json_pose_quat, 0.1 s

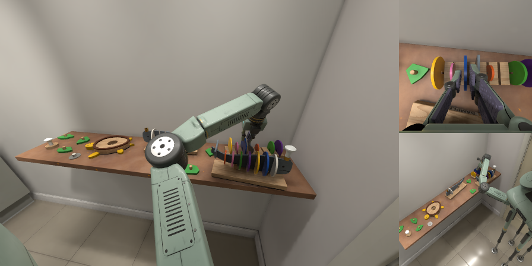R 833 132 106, 41 21 -89, 45 -89 0, 16. Base. Head 30 28. Camera 235 46 427, 77 45 -46, 50 -86 0
{"arm": {"position": [0.833, 0.132, 0.106], "rotation": [0.054, -0.946, -0.225, -0.229], "gripper": 0.016}, "base": [0.000, 0.000, 0.000], "head": [0.526, 0.483]}

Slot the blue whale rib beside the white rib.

{"arm": {"position": [0.834, 0.133, 0.102], "rotation": [0.054, -0.946, -0.224, -0.229]}}
